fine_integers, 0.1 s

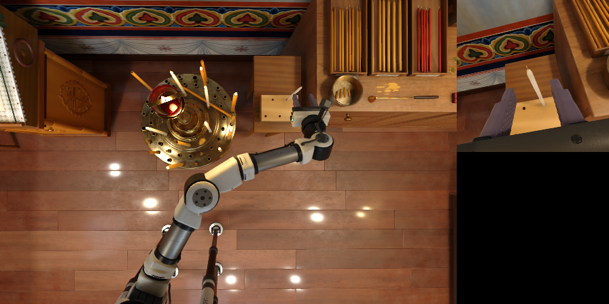R 838 -518 265, 76 -1 -65, -2 -100 -1, 45. Base. Camera 658 -238 1173, 1 -2 -100, -4 -100 2
83755,-51773,26506,-28529,284,-13104,4462,0,0,0

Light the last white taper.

84036,-51551,24834,-28654,502,-13244,4462,-2,-22,0
